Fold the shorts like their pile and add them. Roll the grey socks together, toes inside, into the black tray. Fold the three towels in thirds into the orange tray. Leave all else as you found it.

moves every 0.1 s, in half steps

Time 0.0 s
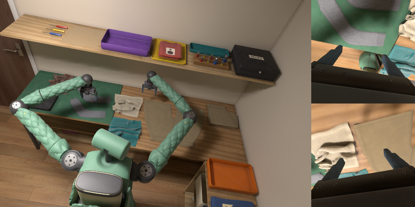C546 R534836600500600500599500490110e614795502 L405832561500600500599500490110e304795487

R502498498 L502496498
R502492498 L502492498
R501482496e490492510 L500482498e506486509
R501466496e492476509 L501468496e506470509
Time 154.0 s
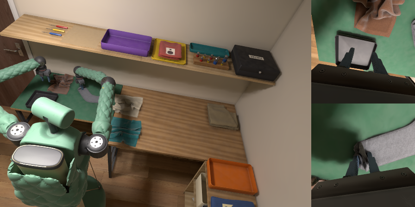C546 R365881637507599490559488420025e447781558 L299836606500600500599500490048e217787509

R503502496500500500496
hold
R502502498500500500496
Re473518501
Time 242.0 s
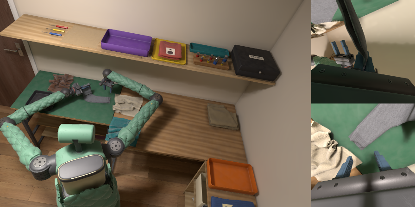C546 R436855613500600500410500544060e549813558 L389848616577508564446454571004e261852489

L507494497528498524500
L507496495526498523500
L507496495526498523500e508496510
L504496499528496524500
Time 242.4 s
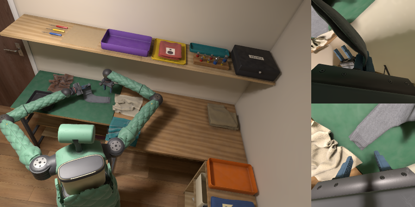C546 R436855613500600500410500544060e549813558 L390847617575508566454434560004e261844490

L502500500526496523500
L502498500526496523500
L504494499528498524500
L507496497528498524500
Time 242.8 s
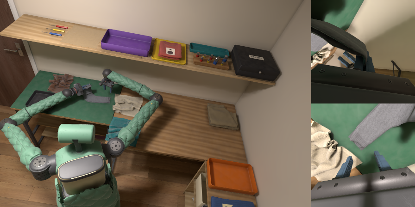C546 R436855613500600500410500544060e549813558 L390847618572507569466417544004e263856490

L504496499526500525500
L504498499526500525500
L504496499526500525500e506488509
L504496499526498525500e505492507
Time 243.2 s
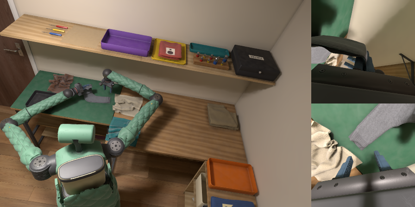C546 R436855613500600500410500544060e549813558 L391847618570507571485404524004e263857491

L504496499526498523500
L504496499524500523500
L504496501524500525500
L504496501523500527500
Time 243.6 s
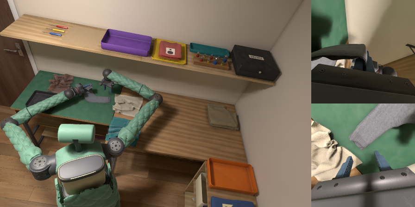C546 R436855613500600500410500544060e549813558 L392847619568507573503400506004e264856491

L504496501524500525500
L504496501526500525500
L504498501526498525500
L504498501523498527500
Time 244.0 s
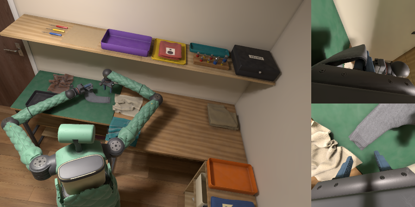C546 R436855613500600500410500544060e549813558 L393847620567506574523403487004e265856492

L504496501523500527500
L504494501524500525500
L504498501523500527500
L504496501523500527500
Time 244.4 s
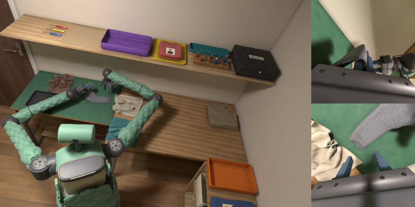C546 R436855613500600500410500544060e549813558 L394847620565506575541414471004e265853493

L504494501523500527500
L504496501523500527500
L504496501523500527500e506482509
L504498501524502525500
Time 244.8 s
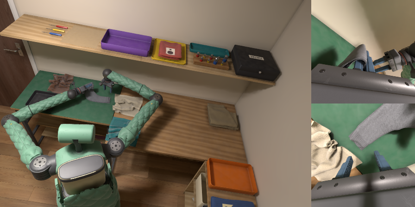C546 R436855613500600500410500544060e549813558 L395847621564506576555427459004e266850495

L504496501523502527500
L504496501523500527500
L504494501523500527500
L504496501523502527500
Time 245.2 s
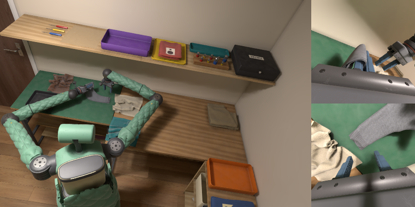C546 R436855613500600500410500544060e549813558 L396847622564505577569451446004e267847496

L504496501523502527500
L502496500523500527500
L502496500523500529500
L504496501521502526500
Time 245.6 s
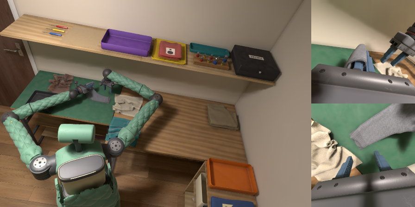C546 R436855613500600500410500544060e549813558 L397847623564505577576476439004e267843496

L504496501521502526500
L504496501523500527500e512482512
Re489494506 L502496500522500524500
L502496500516502521500
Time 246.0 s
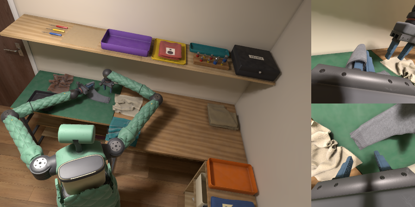C546 R436855613500600500410500544060e549813558 L398847623563505577577499437004e268839497

L500494498512500514500
L500500498508500510500
hold
hold
